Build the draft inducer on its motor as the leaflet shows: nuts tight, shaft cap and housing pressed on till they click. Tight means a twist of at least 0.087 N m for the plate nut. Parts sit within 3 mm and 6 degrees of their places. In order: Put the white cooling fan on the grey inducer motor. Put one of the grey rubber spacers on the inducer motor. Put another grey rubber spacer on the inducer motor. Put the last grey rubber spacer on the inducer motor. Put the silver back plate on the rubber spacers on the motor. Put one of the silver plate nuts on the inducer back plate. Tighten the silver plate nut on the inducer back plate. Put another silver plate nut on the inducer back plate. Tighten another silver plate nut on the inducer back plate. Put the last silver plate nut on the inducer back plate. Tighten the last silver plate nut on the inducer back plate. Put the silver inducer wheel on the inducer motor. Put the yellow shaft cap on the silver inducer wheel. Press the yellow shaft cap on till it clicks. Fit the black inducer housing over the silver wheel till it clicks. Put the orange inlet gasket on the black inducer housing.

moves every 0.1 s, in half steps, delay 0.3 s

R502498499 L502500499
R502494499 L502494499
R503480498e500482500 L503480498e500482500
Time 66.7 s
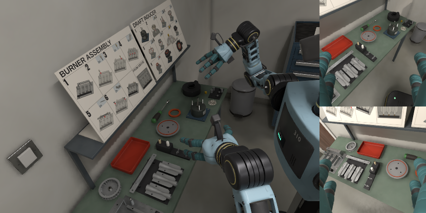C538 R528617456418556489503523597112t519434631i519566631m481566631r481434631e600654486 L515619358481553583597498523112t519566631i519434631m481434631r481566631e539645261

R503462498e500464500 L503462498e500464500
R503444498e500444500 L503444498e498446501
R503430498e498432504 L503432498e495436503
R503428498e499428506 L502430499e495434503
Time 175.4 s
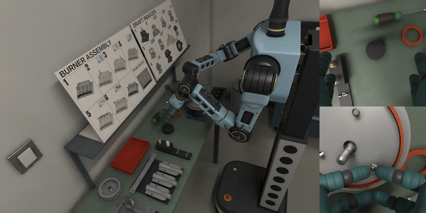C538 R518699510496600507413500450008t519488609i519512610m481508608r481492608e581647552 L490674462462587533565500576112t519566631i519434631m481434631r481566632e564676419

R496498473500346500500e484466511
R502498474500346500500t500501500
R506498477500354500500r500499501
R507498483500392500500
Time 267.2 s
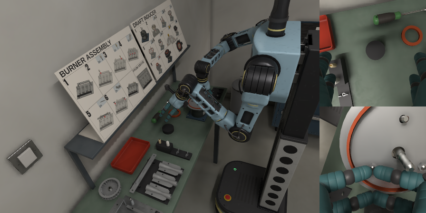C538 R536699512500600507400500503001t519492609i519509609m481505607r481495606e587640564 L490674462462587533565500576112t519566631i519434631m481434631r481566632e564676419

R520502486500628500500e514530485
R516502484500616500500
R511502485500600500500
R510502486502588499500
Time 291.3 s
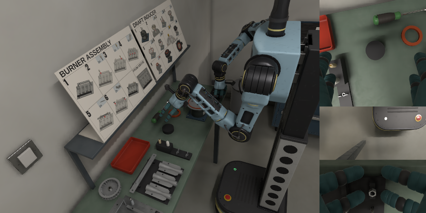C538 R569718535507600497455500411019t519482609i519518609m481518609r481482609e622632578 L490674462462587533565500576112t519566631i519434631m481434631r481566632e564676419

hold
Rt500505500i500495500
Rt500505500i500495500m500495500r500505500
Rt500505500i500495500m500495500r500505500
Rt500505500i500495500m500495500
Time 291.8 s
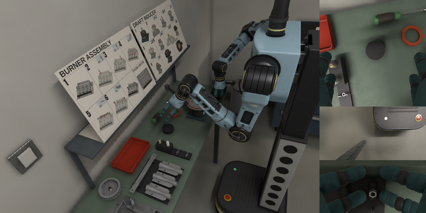C538 R569718535507600497455500411012t519486609i519514609m481514609r481485609e622632578 L490674462462587533565500576112t519566631i519434631m481434631r481566632e564676419

Rt500505500i500495500m500495500r500505500
Rt500505500i500495500m500495500r500505500
Rt500500499i500499499m500499499r500501499
R500502497500502500500t500501498i500497497m500498498r500502498
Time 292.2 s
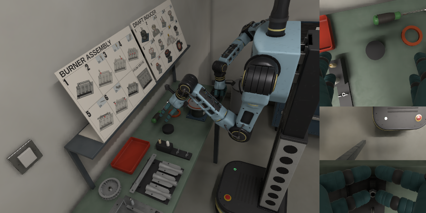C538 R569718535507600497455500411001t519492609i519509609m481510609r481490609e622632578 L490674462462587533565500576112t519566631i519434631m481434631r481566632e564676419

R500502497i500497496m500497497r500503497
Rt500504498i500495496m500495497r500506497
Rt500504498i500495497m500494497r500506497
Ri500495497m500494496
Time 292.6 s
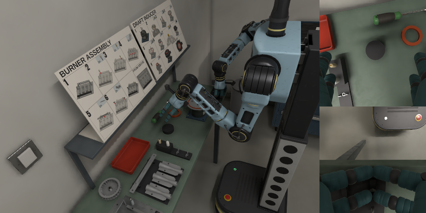C538 R569718535507600497454500411000t519493608i519507609m481508608r481491608e622632578 L490674462462587533565500576112t519566631i519434631m481434631r481566632e564676419

Rr500506496
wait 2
R502484499
R498466494
R486444476
R470430453
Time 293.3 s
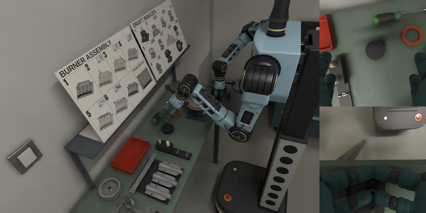C538 R569718535507600497454500411000t519495608i519506608m481508609r481491609e622632578 L490674462462587533565500576112t519566631i519434631m481434631r481566632e564676419

R452422428
R437420410
R428422397
R423428390e371520458
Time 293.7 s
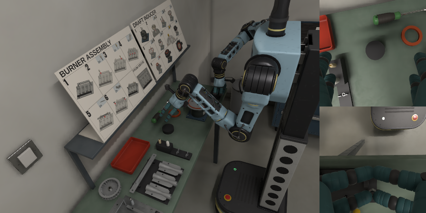C538 R566708530507600497454500411000t519495608i519506608m481508609r481491608e618632578 L490674462462587533565500576112t519566631i519434631m481434631r481566632e564676419

R422438389
R422452391
R425466399
R427480407
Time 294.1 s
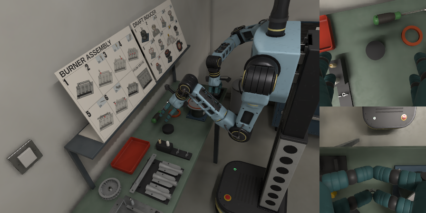C538 R554697513507600497454501411000t519495608i519506608m481508609r481491608e599635573 L490674462462587533565500576112t519566631i519434631m481434631r481566632e564676419

R432490421
R439498430
R448506443
R457510457
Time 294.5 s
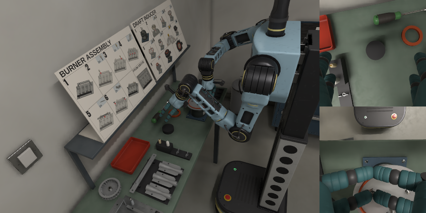C538 R542693499508600497454501411000t519495608i519506608m481508609r481491608e583638562 L490674462462587533565500576112t519566631i519434631m481434631r481566632e564676419

R472516473
R484516487
R494516495
R499512498
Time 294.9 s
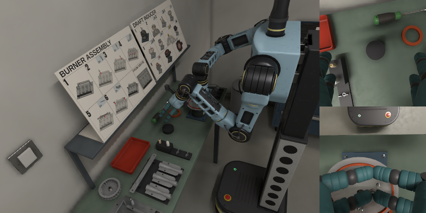C538 R534694491508600497454501411000t519495608i519506608m481508609r481491608e575639554 L490674461462587533565500576112t519566631i519434631m481434631r481566632e564676419

hold
hold
hold
hold
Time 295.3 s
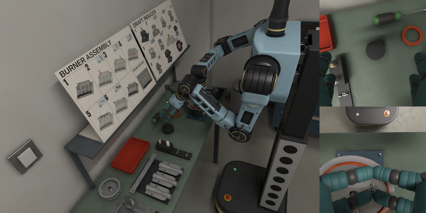C538 R533696490507600497454500411000t519495608i519506608m481508609r481491608e575640553 L490674462462587533565500576112t519566631i519434631m481434631r481566632e564676419

hold
hold
R503500500
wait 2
R503502500500498500500
R504504502
R504508502
R503508500
R503508500
